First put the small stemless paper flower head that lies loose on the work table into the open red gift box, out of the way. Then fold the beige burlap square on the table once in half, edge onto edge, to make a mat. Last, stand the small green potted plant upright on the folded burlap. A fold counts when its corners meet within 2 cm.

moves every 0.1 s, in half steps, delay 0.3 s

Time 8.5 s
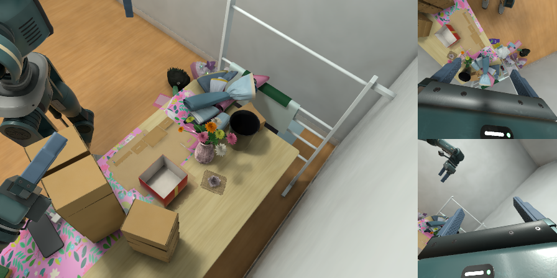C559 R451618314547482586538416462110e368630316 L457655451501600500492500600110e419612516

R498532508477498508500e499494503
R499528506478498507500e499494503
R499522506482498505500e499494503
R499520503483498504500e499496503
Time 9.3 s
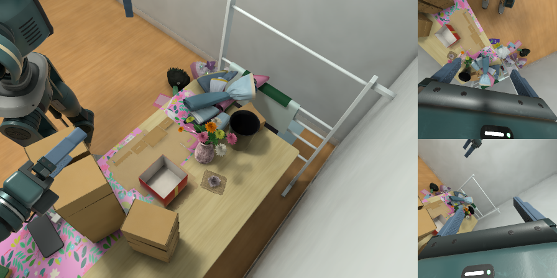C559 R451631318545517588547412492110e368627317 L457655451501600500492500600110e419612516

R500500500498500501500
hold
R500500500
hold
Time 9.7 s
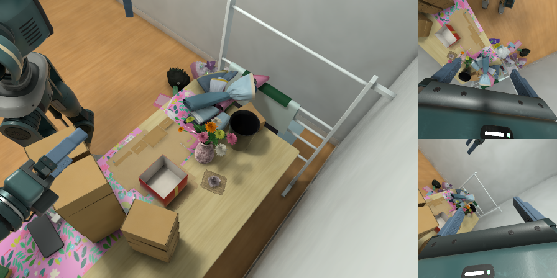C559 R451632318545521587548412496110e367627317 L457655451501600500492500600110e419613516

R500502514506502501500
R501504535513504501500e476480511
R499506558524508504500e462462522
R495508573533514507500e449460528
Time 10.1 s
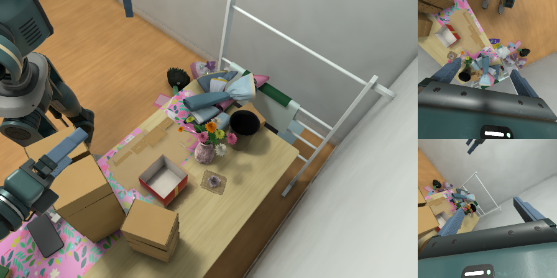C559 R451632318545521587549413497110e368626317 L457655451501600500492500600110e419613516

R492510569542518506500e441476524
R493510555547520506500e443496515
R496508541547520506500
R499506532547520506500
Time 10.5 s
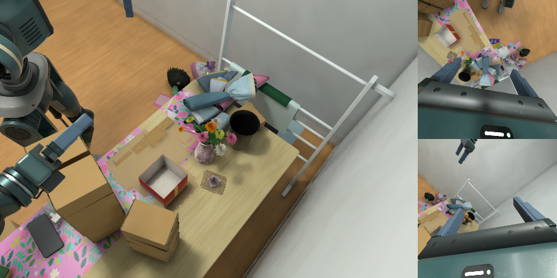C559 R450634331551506586550417476110e360620321 L457656451501600500492500600110e419612516

R504502524547520506500
R505502516545520507500
R512504507545520507500
R516506502548518507500
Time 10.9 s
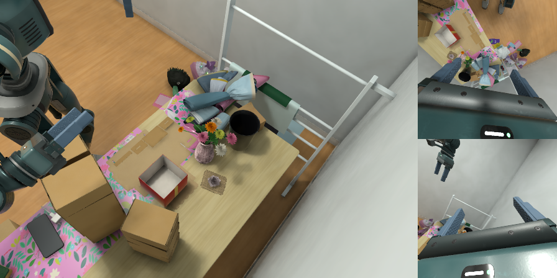C559 R450635339564479574547434441110e349621324 L457655451501600500492500600110e419613516

R521508496549516509500
R527508490547516510500
R535510487545514511500
R541512486548512512500
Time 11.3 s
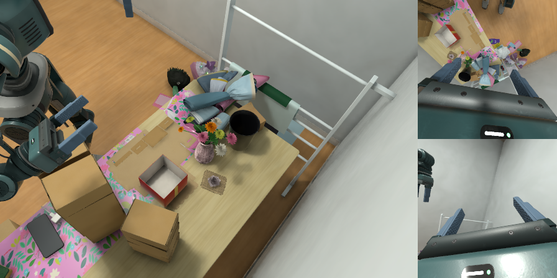C559 R452636341575461554539461417110e344624323 L457655451501600500492500600110e419613516

R551514484549512513500
R562514481547510515500
R575512483547506515500
R589510483549504516500
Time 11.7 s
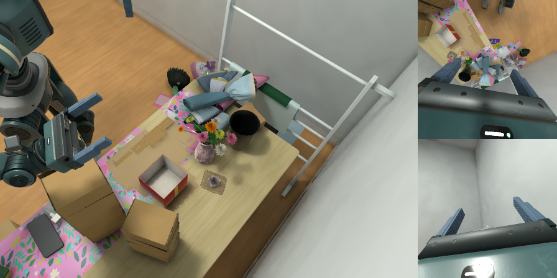C559 R459638338582453533533491406110e346630319 L457655451501600500492500600110e419613516

R604506488549502516500
R616498492547500515500
R622488497546498513500
R624482503545496511500
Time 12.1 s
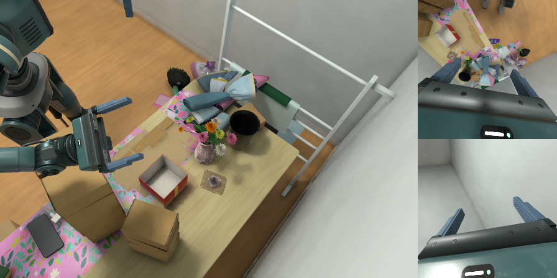C559 R475641335588455512527528408110e357640313 L457655451501600500492500600110e419613516

R622476509544496510500
R621472515543496508500
R619470523546496508500e629556545
R618470531547494510500
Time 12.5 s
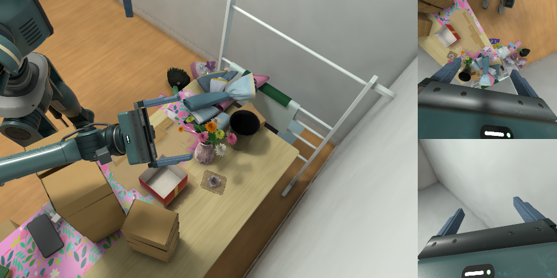C559 R503638335593463498524563426110e378657310 L457655451501600500492500600110e419613516

R614474540547494510500
R609484546548494512500
R601496554547492515500
R594506561547492517500
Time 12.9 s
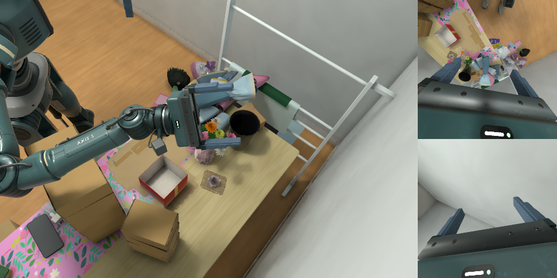C559 R528632341595471491522585452110e405670319 L457655451501600500492500600110e419612516

R587518568546490520500
R579528575546490520500
R569542581546490523500
R561554591543488527500
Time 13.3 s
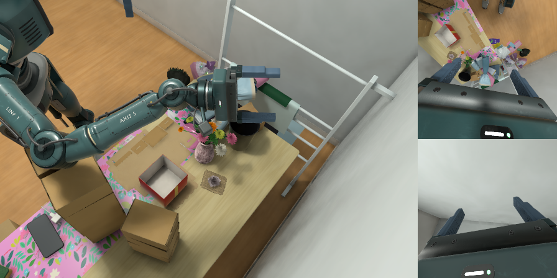C559 R547632351598482490515597481110e427668335 L457655451501600500492500600110e419612516

R551562598541488526500
R542568602539488527500
R531574604536486527500
R521572606533486526500
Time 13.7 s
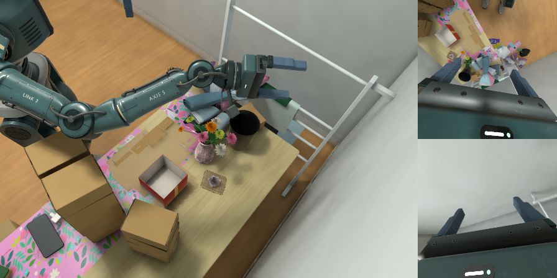C559 R564641372600504497497598518110e439664352 L457655451501600500492500600110e419612516

R512572604531488525500
R509568599527488523500
R506556579520490520500
R503538556514492515500
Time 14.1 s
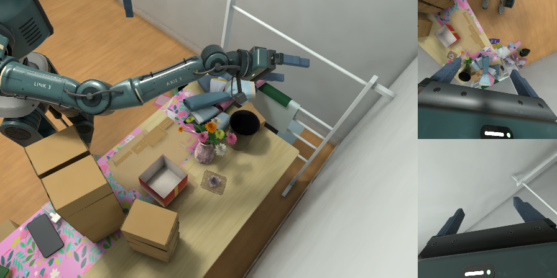C559 R570656395597522510476588542110e445663369 L457655451501600500492500600110e419612516

R501520531509496506500
hold
R500502500501500502500
hold
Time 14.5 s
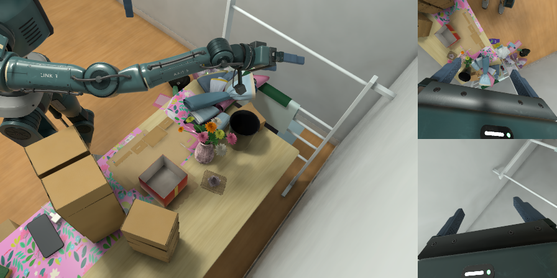C559 R571666410593532520462577551110e447662382 L457655451501600500492500600110e419612516

hold
R493500500508496497500
R487498499517492494500
R486494497531492492500
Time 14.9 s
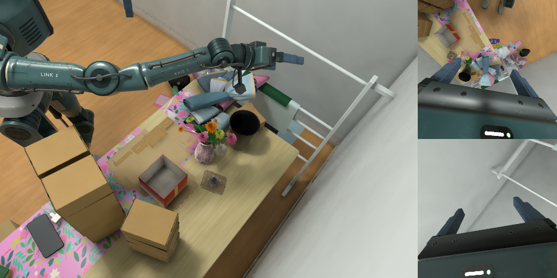C559 R571667410592532521462576552110e447662384 L457655451501600500492500600110e419613516

R487486501542492492500
R490484507551496494500
R495482508556498495500
R498482508557500496500
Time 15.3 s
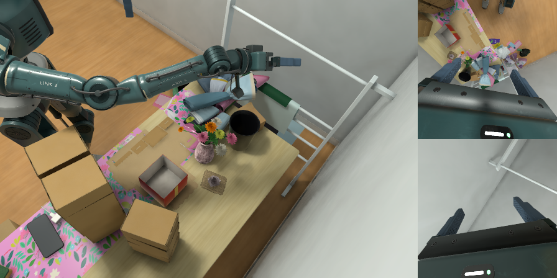C559 R568666410592524530462569562110e446667377 L457655451501600500492500600110e419613516

R500482507557502496500e498522504
R503482508557502496500
R505484504556502497500
R504486500557504499500
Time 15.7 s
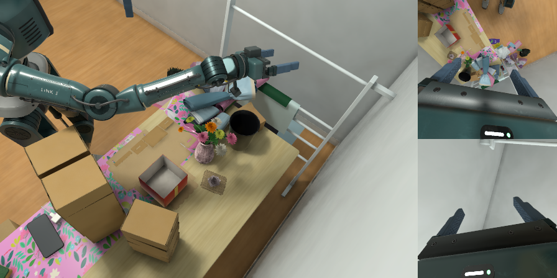C559 R567662412593507537464540584110e445674375 L457655451501600500492500600110e419613516

R505488492557504499500
R505490490555504500500
R506492487555506500500
R505496485556508502500
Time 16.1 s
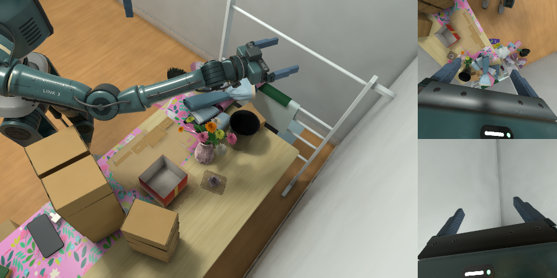C559 R568659412594491534466502594110e445678378 L457655451501600500492500600110e419612516

R506500480556508502500
R505502475556510502500
R503506472556512502500
R502512470556512502500
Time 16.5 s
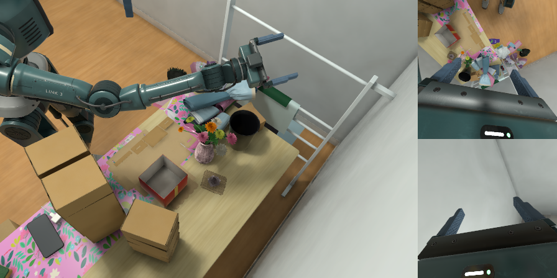C559 R569657409595479523470463588110e444681383 L457655451501600500492500600110e419612516

R502518466554512503500
R501524461554514503500
R498528461554516503500
R497532459553516504500
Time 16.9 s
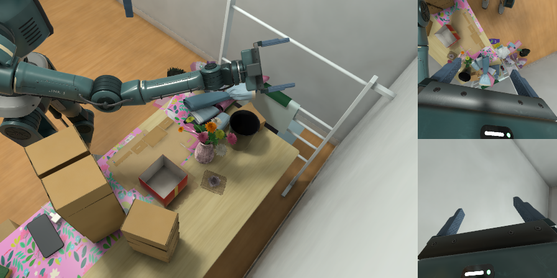C559 R570659403597475506478430568110e444684389 L457655451501600500492500600110e419612516

R496538460554516506500
R493546457554518506500
R492550458552520507500
R487554458553520509500
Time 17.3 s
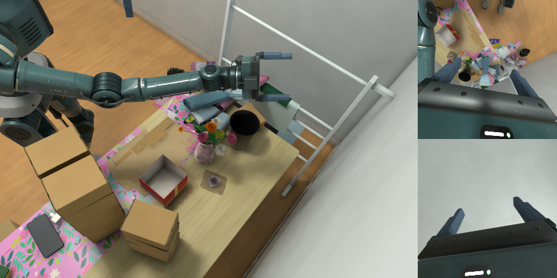C559 R570665394597479486486408537110e443686394 L457655451501600500492500600110e419612516

R485558458553520509500
R481564460551522510500
R478568459550522511500
R476574463551522512500
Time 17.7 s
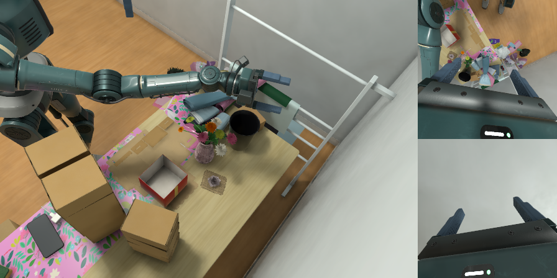C559 R568676385594494467494400500110e442687398 L457655451501600500492500600110e419612516

R473576462549524513500
R468576466549524513500
R464578466549524513500
R461580468550522515500
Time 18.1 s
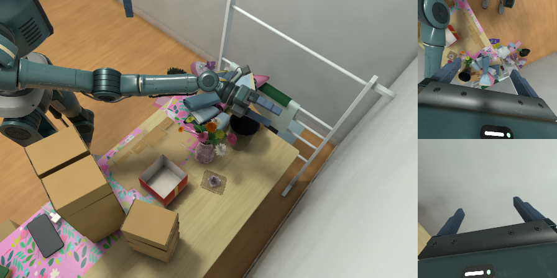C559 R563691377587517454499407463110e441689402 L457655451501600500492500600110e419612516

R459580469550522515500
R454578470549524516500
R452578469549524516500
R448578472549524516500
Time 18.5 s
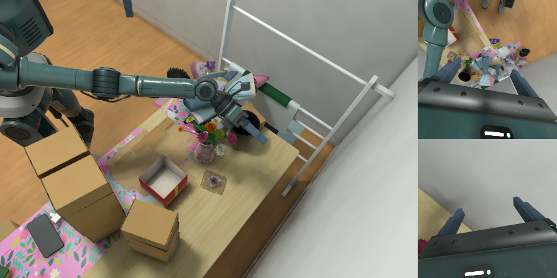C559 R556706371577540451499423436110e439690404 L457655451501600500492500600110e419612516

R443576470550524515500
R439572468549524513500
R437570465549522513500
R436564463547522510500
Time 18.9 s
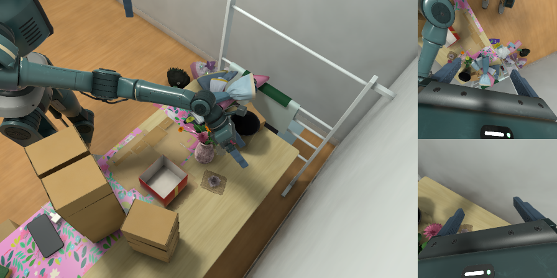C559 R545724363562568459492454411110e439692404 L457655451501600500492500600110e419612516

R437556462541522509500
R449542469533516507500
R464526478522512505500
R481512489511506502500
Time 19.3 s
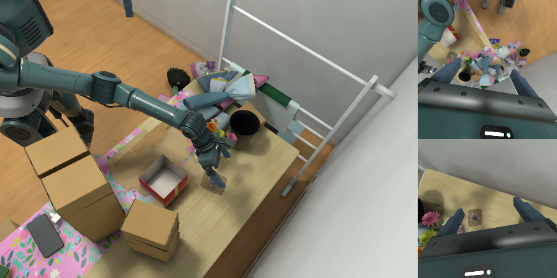C559 R531739356550583477478487403110e437695403 L457655451501600500492500600110e419612516

R493504497503502501500
hold
hold
hold
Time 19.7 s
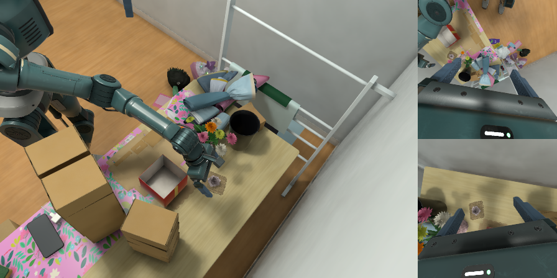C559 R525744352547587486472500404110e437696402 L457655451501600500492500600110e419612516

R503506501e501502502 L500508500e500506500
R503520501e501514502 L500520500e500520500
R500534500e501532502 L500534500e500534500
R500544500e500542500 L500544500e501544502
R500554500e499546498 L500554500e502546503
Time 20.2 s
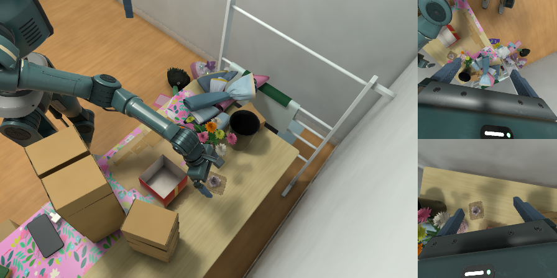C559 R525744352547587486472500404110e437696402 L457656451501600500492500600110e419613516

R500550500e499544498 L500550500e501544502
R499542498e500542500 L500542500e500542500
R500538500e500542500 L500538500e500542500
R500540500e500542500 L500540500e500542500
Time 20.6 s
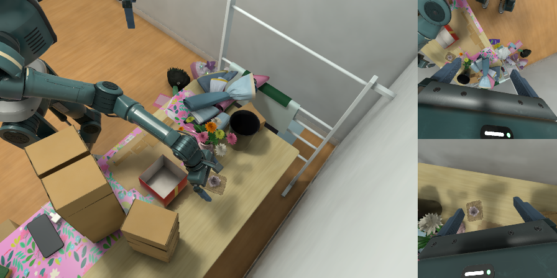C559 R525755352546587486472500404110e437704402 L457667451501600500492500600110e419621516

R500542500e500542500 L500542500e500542500
R500544500e500542500 L500544500e500542500
R500542500e500542500 L500542500e500542500
R500542500e500542500 L500540500e500542500
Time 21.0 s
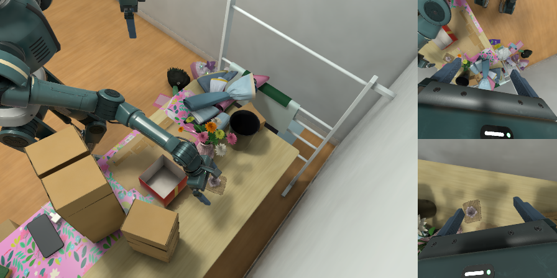C559 R525764352546587486472500404110e437713402 L457675451501600500492500600110e419630516

R500540500e500542500 L500540500e500542500
R500540500e500542500 L500542500e500542500
R500536500e501540502 L500536500e499540498
R500524500e502532503 L500524500e497532495
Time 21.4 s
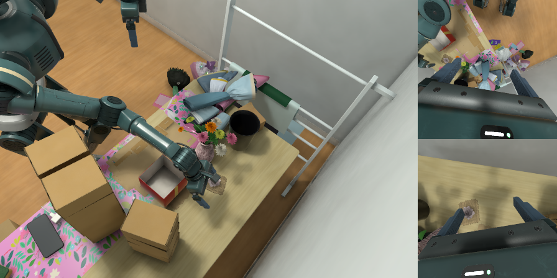C559 R525773352547587486472500404110e437722401 L457684451501600500492500600110e419639516

R500510500 L500510500
hold
R500500500
hold
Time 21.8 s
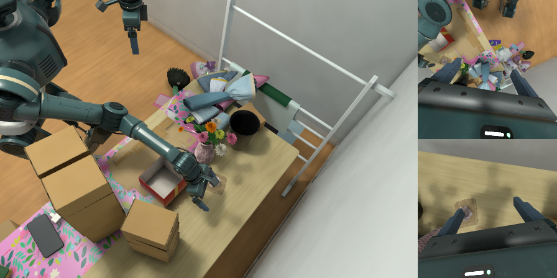C559 R525779352546587486472500404110e437731402 L457691451501600500492500600110e419648516

hold
R503506508500500500495
R505512518499498498485
R508520531
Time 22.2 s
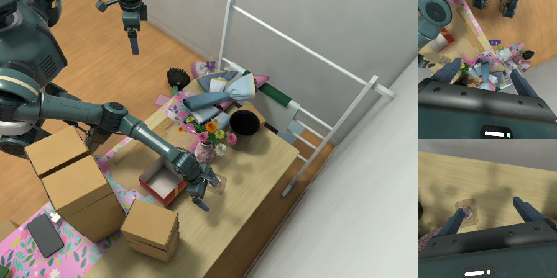C559 R525779352547587486472500404110e437731402 L457691451501600500492500600110e419648516

R511526538501498497485
R515530545501496497500
R514532548499496498486
R513530546499496498500
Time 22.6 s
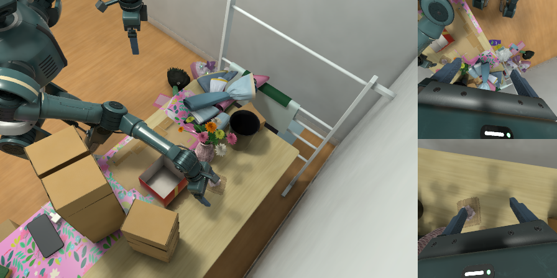C559 R526782356547587486473499404091e437732403 L457691451501600500492500600110e419648516

R511528543501496497494
R509522532501498497500
R507514522499498498500
R504506509
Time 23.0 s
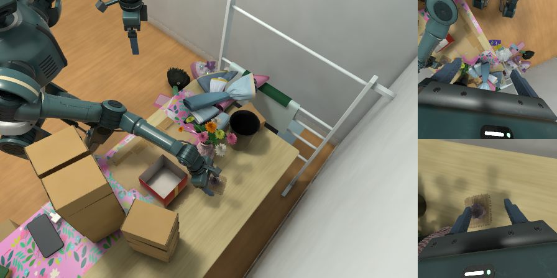C559 R529789366549586487475500403068e435733406 L457691451501600500492500600110e419648516

hold
hold
hold
hold
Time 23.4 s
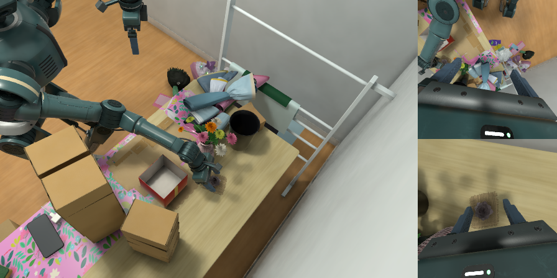C559 R530791370550586487477500403067e434734407 L457691451501600500492500600110e419648516

R502512506500500496500
R506524513500498493500
R505534518498498494500
R503532515498498494500
R498532516
R497528509
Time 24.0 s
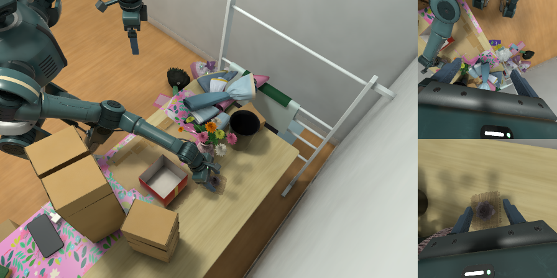C559 R531794372553584488477500403067e434735407 L457691451501600500492500600110e419648516

R498516504
hold
hold
R500500500500500500497
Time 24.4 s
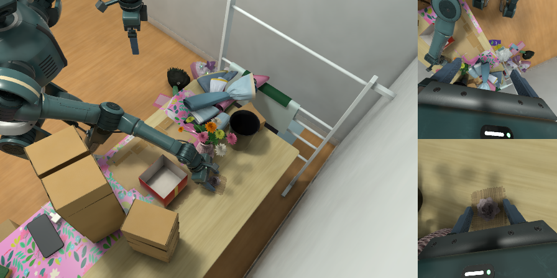C559 R531801374555583488478500402067e432738407 L457691451501600500492500600110e419648516

hold
R500500500500500500497
hold
R500500500500500500497
hold
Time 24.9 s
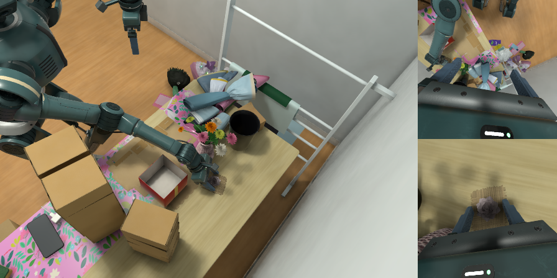C559 R531801374555583488478500402064e432738407 L457691451501600500492500600110e419648516

R500500500500500500497
hold
R500500500500500500497
hold
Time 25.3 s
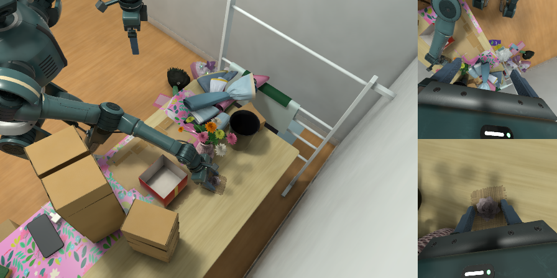C559 R531801374555583488478500402058e432738407 L457691451501600500492500600110e419648516

R500500500500500500497
hold
R500500500500500500497
hold
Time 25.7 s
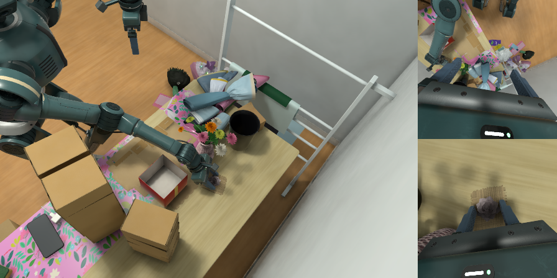C559 R531801374555583488478500402052e432738407 L457691451501600500492500600110e419648516

R500500500500500500497
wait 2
R497484492501502502500
R492468484
R474450479505508508500
R455438479509514513500
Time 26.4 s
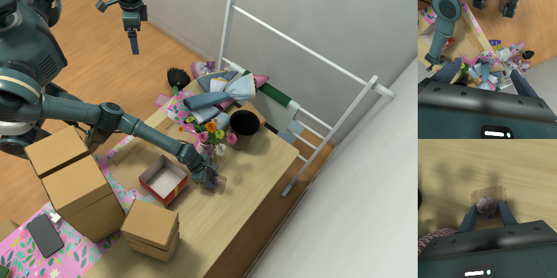C559 R531801374555583488478500402047e432738407 L457691451501600500492500600110e419648516

R443428478511518517500
R435430480513520520500
R431430482512522523500
R428434487514522525500e504482517
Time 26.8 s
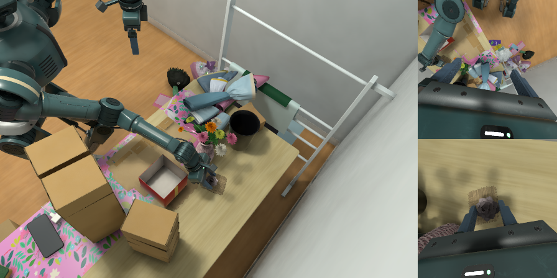C559 R525791370550586488472502404047e432736411 L457691451501600500492500600110e419648516

R423444495512522526500e497500507
R420456502512520526500e491514501
R417472508511520528500e489520498
R417484511511518528500e486528493
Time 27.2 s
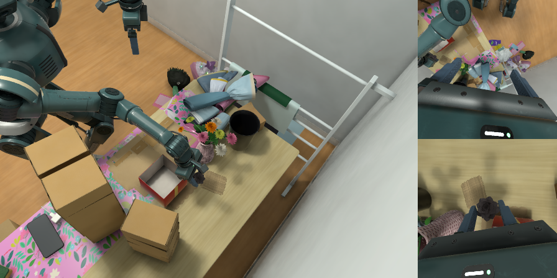C559 R511776367535593490458506410047e432731417 L457691451501600500492500600110e419648516

R420496513511518528500e484534489
R428502513511516524500e484534486
R443504511509512521500e485528488
R459504507507510515500e489518490
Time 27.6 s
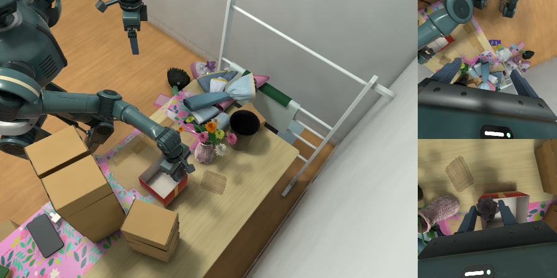C559 R494769368516599494444504417047e430735417 L457691451501600500492500600110e419648516

R479504504
hold
hold
hold
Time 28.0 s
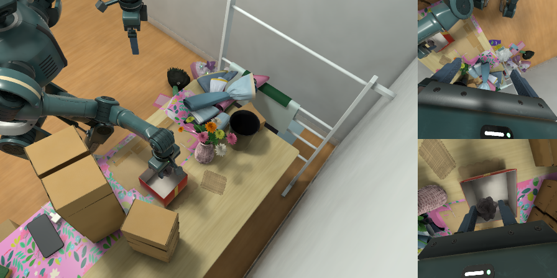C559 R482770370501600499436500423047e427740415 L457691451501600500492500600110e419648516

R500518500
R499542498498500501500
R499566498e478530492
R500580500e476534489
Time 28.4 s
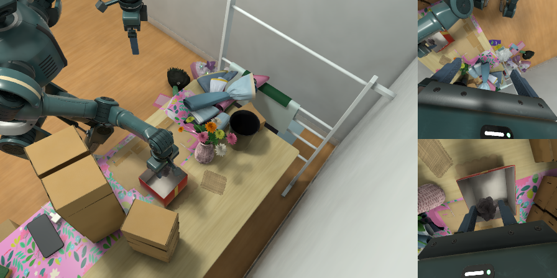C559 R481770370500600500436500423047e426741415 L457691451501600500492500600110e419648516

R497586499e475534487
R497582499e475530487
R499566498e481522489
R500548500500498500518
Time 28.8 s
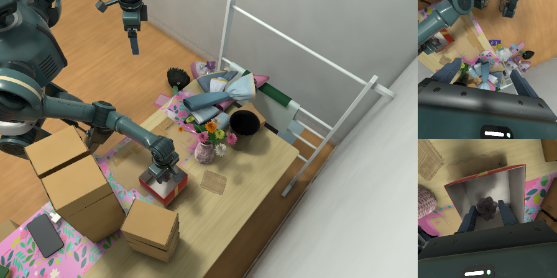C559 R481785370500600499436499423047e423746414 L457691451501600500492500600110e419648516

R500526500
L500500500
hold
hold
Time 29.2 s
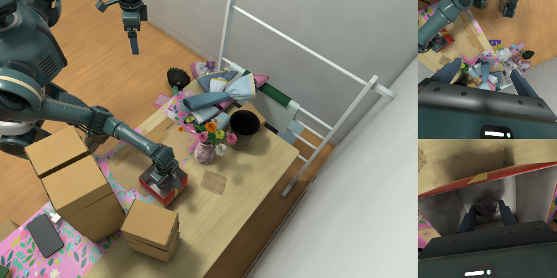C559 R481798370499600500436499423052e419750412 L457691451501600500492500600110e419648516

hold
hold
R498478501500502500500
R499454503
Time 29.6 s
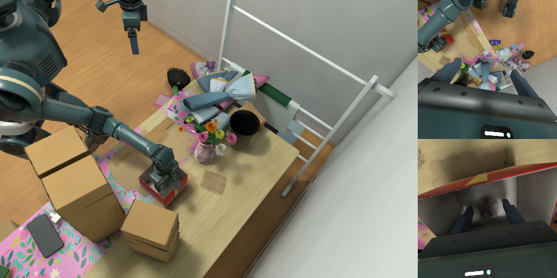C559 R481798370499600499436499423065e419751411 L457691451501600500492500600110e419648516

R501424502
R503408501499500498500
R516408499497496495500
R534426497493492490496e523480495
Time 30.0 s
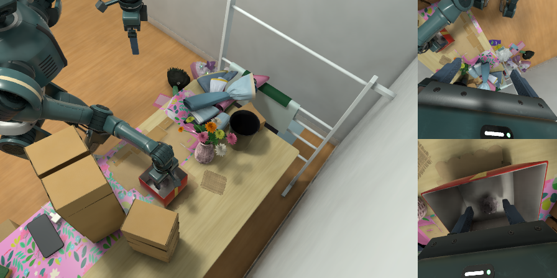C559 R480792370500600499436499423065e419750412 L457691451501600500492500600110e419648516

R558458491488486482500e516490487
R576490489485482474496
R584512491484480472500
R587522491483480470497
